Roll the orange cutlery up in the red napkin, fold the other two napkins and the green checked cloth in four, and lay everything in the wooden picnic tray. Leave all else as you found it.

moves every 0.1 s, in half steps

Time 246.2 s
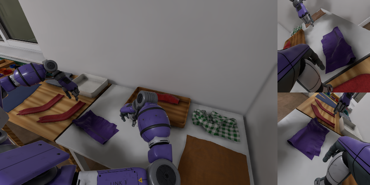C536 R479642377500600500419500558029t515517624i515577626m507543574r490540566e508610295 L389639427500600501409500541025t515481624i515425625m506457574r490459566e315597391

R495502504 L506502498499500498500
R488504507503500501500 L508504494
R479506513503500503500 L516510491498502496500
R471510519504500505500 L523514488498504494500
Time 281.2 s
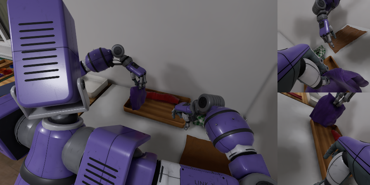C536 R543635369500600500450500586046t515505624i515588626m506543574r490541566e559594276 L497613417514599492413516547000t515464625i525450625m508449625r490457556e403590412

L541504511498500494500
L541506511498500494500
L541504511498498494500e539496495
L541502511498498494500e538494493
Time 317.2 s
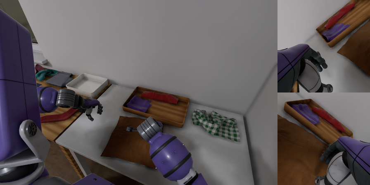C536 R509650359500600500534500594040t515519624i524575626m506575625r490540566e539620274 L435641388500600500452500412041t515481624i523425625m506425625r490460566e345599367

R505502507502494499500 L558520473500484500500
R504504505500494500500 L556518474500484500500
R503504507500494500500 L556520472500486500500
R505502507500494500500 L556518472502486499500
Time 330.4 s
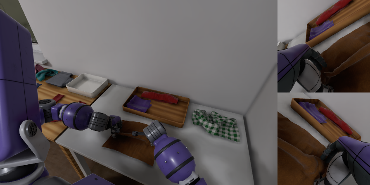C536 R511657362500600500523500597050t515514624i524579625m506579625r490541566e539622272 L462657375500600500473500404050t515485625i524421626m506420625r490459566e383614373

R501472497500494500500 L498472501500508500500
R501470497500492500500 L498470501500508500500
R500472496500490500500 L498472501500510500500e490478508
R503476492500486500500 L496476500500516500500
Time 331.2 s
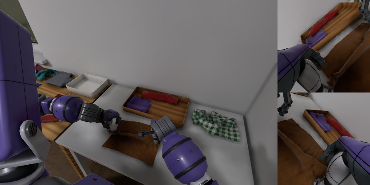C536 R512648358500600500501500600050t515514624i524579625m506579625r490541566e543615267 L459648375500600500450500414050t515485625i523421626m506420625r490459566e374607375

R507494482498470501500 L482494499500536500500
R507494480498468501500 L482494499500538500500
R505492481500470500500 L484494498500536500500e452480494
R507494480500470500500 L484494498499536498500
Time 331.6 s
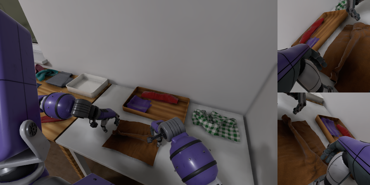C536 R513647354500600500478500598050t515514624i524579625m506579625r490541566e545611262 L456647374500600500428500431050t515485625i523421626m506420625r490459566e364604374

R507494480501470502500 L484494498499536498500
R507494480501468502500 L482494499500538500500
R507494480500468500500 L484494498498538501500
R507494482500470500500 L484494498498536501500
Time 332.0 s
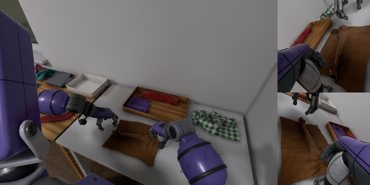C536 R515645350500600501456499590050t515514624i524579625m506579625r490541566e546608258 L452646374500600500411500454050t515485625i523421626m506420625r490459566e355601372

R507494482500470500500 L482494499500536500500
R507494480497470499500 L482494499500536500500
R507494480497470499500 L484494498500536500500
R506494482500470500500e503490501 L484494498500536500500
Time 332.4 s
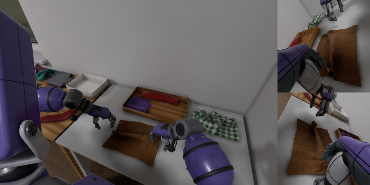C536 R516644345500600500435500576050t515514624i524579625m506579625r490541566e546607257 L448644373500600500402500482050t515485625i523421626m506420625r490459566e350598370

R507494480500468500500 L482494499500538500500
R507494480500468500500 L482494499500538500500e492486497
R507494480500470500500 L484494498500538500500
R507494482500470500500 L484494498500538500500
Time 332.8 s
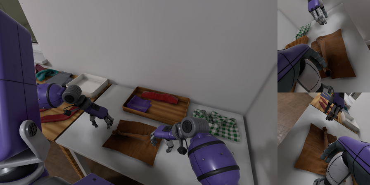C536 R518643341500600500419500559050t515514624i524579625m506579625r490541566e546606257 L444643373500600500401500510050t515485625i523421626m506420625r490459566e347596369

R507494482500470500500 L484494498500536500500
R505496485498474501500 L486496497500530500500
R504498488498482501500 L488498498498524501500
R503498492500488500500 L494498500500516500500
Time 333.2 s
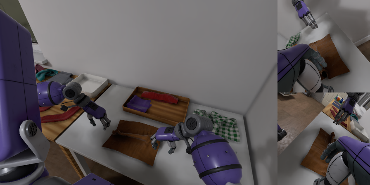C536 R519642338500600500410499544050t515514624i524579625m506579625r490541566e546606258 L442642373500600500405501531050t515485625i523421626m506420625r490459566e347596369

R502498495499492498500 L497498499501510502500
hold
L498500501
hold
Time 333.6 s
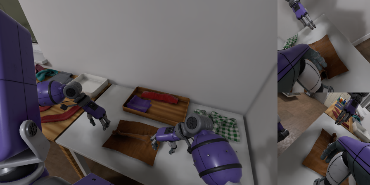C536 R519641337500600500409500542050t515514624i524579625m506579625r490541566e546606259 L441642372500600500406500534050t515485625i523421626m506420625r490459566e347596369

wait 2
Lt500503500i500496500m500505498
Lt500511501i497487501m499518489
Lt500520500i495480500m499530471
Lt500522498i494481498m500529458
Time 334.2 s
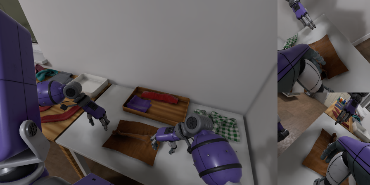C536 R519641337500600500409500542050t515514624i524579625m506579625r490541566e546606259 L441642372500600500406500534058t515497626i521407627m505441611r490459566e347596369

Lt500516498i494488497m501515466
Lt500508498m501505480
Lm500501492
hold
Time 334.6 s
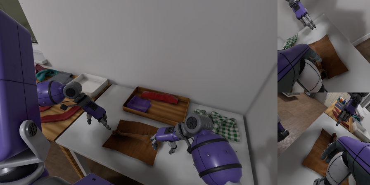C536 R519641337500600500409500542050t515514624i524579625m506579625r490541566e546606259 L441642372500600500406500534071t515512623i515395624m506456576r490459566e347596369

hold
hold
Rt500498501i499503501m500498499
Rt500491501i497511501m499484491
Rt500482500i495519500m499469474
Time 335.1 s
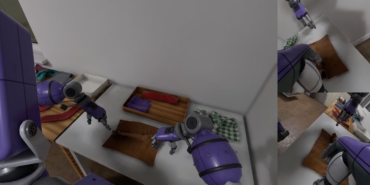C536 R519641337500600500409500542054t515508625i522587626m505568619r490541566e546606259 L441642372500600500406500534072t515512623i515395624m506457575r490459566e347596369

Rt500478498i494519498m500469458
Rt500483497i494515497m502482465
Rt500491498m501497481
Rm500498493
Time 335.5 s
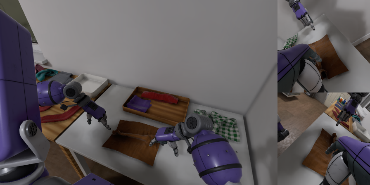C536 R519641337500600500409500542070t515489623i516605624m506543580r490541566e546606259 L441642372500600500406500534072t515512623i515395624m506457575r490459566e347596369

Rm500500495
hold
hold
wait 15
R498502501t500510502i500489502 L502500499t500490501i500504501
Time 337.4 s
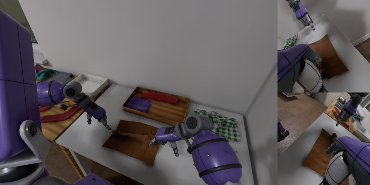C536 R519641337500600500409500542072t515488623i515606623m506543575r490541566e546606259 L441642372500600500406500534072t515512623i515395624m506457575r490459566e347596369

R497502499t500515502i500484502 L503502497t500484502i500510502
R493504499t500516501i500484501 L504504494t500484501i500512501
R491506499t500511500i500488500 L505506491t500487500i500513500
R487508499t500510500i500488500 L509508490t500488500i500510500
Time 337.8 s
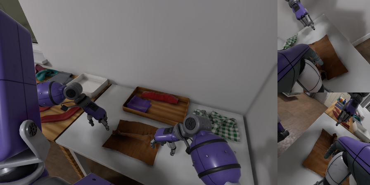C536 R517642337500600500409500542045t515505625i515587625m506543575r490541566e546606259 L442642371500600500406500534047t515494624i515409626m506457575r490459566e348597369

R484510498t500512500i500488500 L512510486499498498500t500488500i500511500
R484510498501502502500t500512500i500489500 L511510485t500488500i500512500
R484510498t500510500i500495500 L511510485t500491500i500511500
R484510498t500498500 L511510485t500499500i500502500
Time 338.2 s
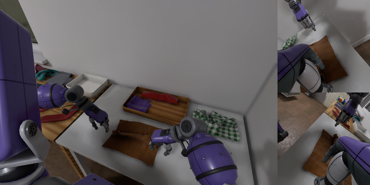C536 R514644337500600500410500543025t515519625i515574625m506543575r490541566e546607258 L444644368500600500406500533025t515480624i515423626m506457574r490459566e349598370

R482510499t500504499i500492499m500500499r500500499 L511510485500498500500t501493499i501509499m501500498r500500498
R482510499t500501500i500498500m500500499r500499500 L511510485t500499500i500504500m501500500r500501500
R482510499500502500500t500505499i500496499 L511510485t500496499i500507499m500500499
R484510498t500502500i500502500m500500501r500500501 L511510485t501488497i501513497m500500498r500500498
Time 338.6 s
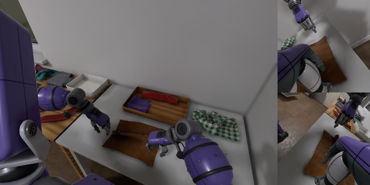C536 R510647336500600500410500543021t515521624i515570625m506543574r490540566e546608258 L447647365500600500405500532019t515477624i515429625m507457574r490460566e351599370

R482510499 L512512486t500501500i500499500m500500501r500499500
R482512499 L512512486500498500500e510500504
R482512499500502500500 L511510485r500500502
R484510498 L511510485
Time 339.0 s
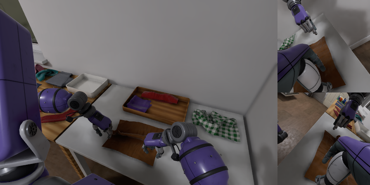C536 R506649336500600500410500544020t515522624i515571625m506543575r490540566e545609258 L449649362500600500405500531019t515477624i515429625m507457574r490459566e353600371

R484510498 L511510485
R485512500 L510510487
R487512499 L508512488500498500500
R488512498 L507514491
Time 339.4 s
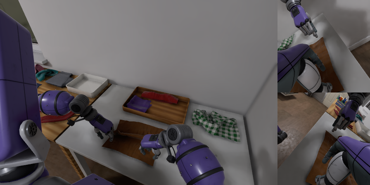C536 R503651336500600500410500544020t515522624i515571625m506543575r490540566e545611258 L451651359500600500405500530020t515478624i515428625m507457574r490460566e355601372

R493514499 L506514493
R496514500 L503514497
R498514501 L501514497
R498514501 L499514498
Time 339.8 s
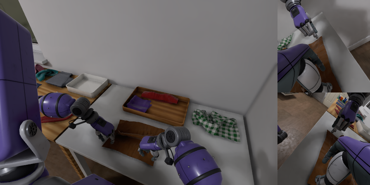C536 R502654336500600500410500544020t515522624i515571625m506543575r490540566e544612258 L452654358500600500405500530020t515478624i515428625m507457574r490460566e356603372

R499516498 L499516498
R499516498 L500516500
R500514500 L502516499
R500514500 L502514499
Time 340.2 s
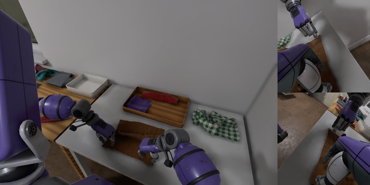C536 R502658336500600500410500544020t515522624i515571625m506543575r490540566e544613257 L452658357500600500405500530020t515478624i515428625m507457575r490460566e356605371

R500514500 L500514500
R498512501 L500512500
R498510501 L499510498
R500506500
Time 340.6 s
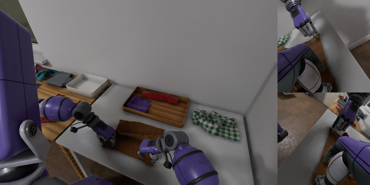C536 R502660336499600500410499544020t515522624i515571625m506543575r490540566e544614257 L452660357500600500405500530020t515478624i515428625m507457574r490460566e356606371

R500504500 L500502500
hold
hold
hold
R500502500 L502502499
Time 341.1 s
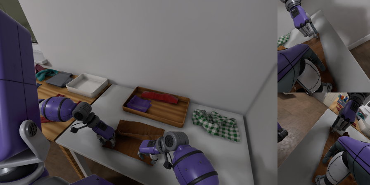C536 R502661336500600500410500544020t515522624i515571625m506543575r490540566e544614257 L452661357500600500405500530020t515478624i515428625m507457574r490460566e356606371

R500504500 L502506499
R500506500 L500508500
R499508498 L500508500
R499510498 L500508500
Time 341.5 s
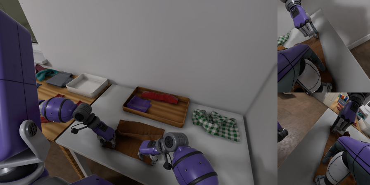C536 R502662336500600500410500544020t515522624i515571625m506543575r490540566e543615257 L452662357500600500405500530020t515478624i515428625m507457575r490460566e356607371

R500510500 L500510500
R500508500 L500508500
R500506500 L500506500
hold
hold
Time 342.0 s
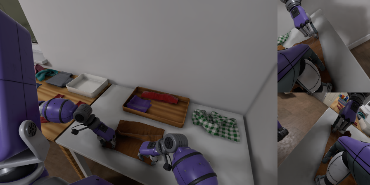C536 R502664336500600500410500544020t515522624i515571625m506543575r490540566e543615257 L452664357501600500405501530020t515478624i515429625m507457575r490460566e356608371

R498502501t500504500i500496500 L502504499t500495500i500504500
R494502502 L504504498
R493502503t500505500e502496504 L504504498
R494502502t500504500i500496500 L504504498t500496500i500504500
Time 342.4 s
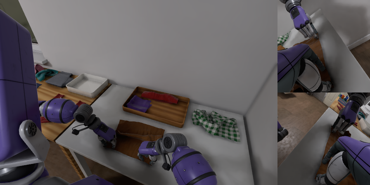C536 R501664336500600500410500544015t515526624i515568625m506543575r490540566e543615258 L453663357501600500405501530014t515474624i515432625m507457574r490460566e357608371

R494502502t500504500i500496500 L504504498
R494502502t500504500i500496500 L506504498t500497500i500504500
R495502504t500504500i500496500 L506504500t500496500i500504500
R495502504t500504500i500496500 L506504498i500504500
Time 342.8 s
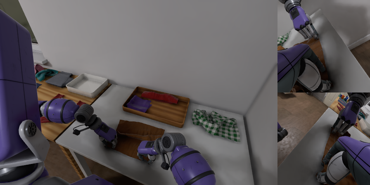C536 R500664337500600500410500544009t515529624i516564625m506543575r490540566e543615258 L454663357500600500405500530010t515471624i515437625m507457574r490460566e358608371

R494502502t500504500i500496500 L506504498t500496500i500504500
R494502502t500505500i500496500 L506504498t500496500i500504500
R494502502t500505500i500496500 L504504500t500496500i500504500
R494502502t500505500i500495500 L504504500t500495500i500504500
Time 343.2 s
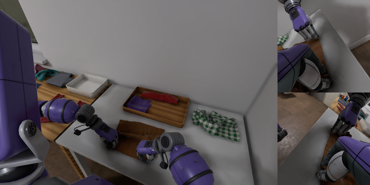C536 R498663337500600500410500544001t515534625i516558625m506543575r490540566e543616259 L456663356500600500405500530003t515467624i516442625m507457574r490460566e360608371

Rt500505500i500495500 L504504498t500495500i500504500
R497502503t500505500i501495500 Lt500495500i500504500
Rt500506500i501495500 L502504499t500494500i500504500
Rt500506499i501495499 Lt500494500i500505500
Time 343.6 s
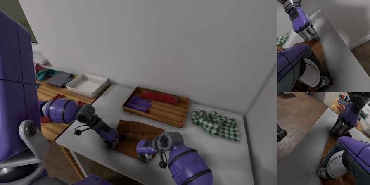C536 R498663338500600500410500544000t515538625i516554626m506543575r490540566e543616260 L456663356500600500405500530000t515464625i516446626m507457574r490460566e360609372

Rt500507499i501494498 Lt501493499i501505499
Rt500506499i501495498 Lt500491499i501506499
Ri500496499 Lt500493499i500503499
Rt500506499i500496499 Lt501490497i501508498m500500499r500500499
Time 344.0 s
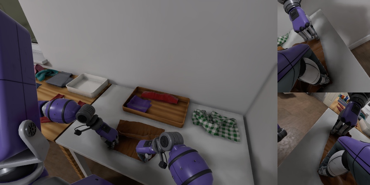C536 R498663337500600500410500544000t514541625i516553626m506543575r490540566e543616260 L456663356500600500405500530000t515461626i516445626m507457574r490460566e360609372

Lt502485494i503515495m500500497r500500497
Rt501504498 Lt502482493i503519493
Rt502510496i502490497m500500498r500500498 Lm500500497r500500497
Rt502515494i503485494m500500497r500500497 Lm500500497r500500497
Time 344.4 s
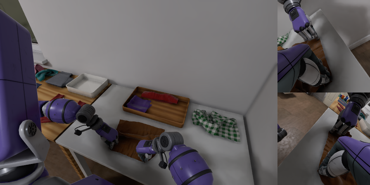C536 R498663338500600500410500544000t515542625i517552626m506543573r490540565e543616260 L456663356500600500405500530000t515460625i522450625m507457571r490460563e360609372

Rt502516494i503484494m500500497r500500497 Lt502482494m500500497r500500497
R500502500m500500497r500500497 Lt502481494m500500497r500500497
Rm500500497r500500497 Lm500500497r500499497
Rt502517495i498486494m500500497r500500497 Lm500500497
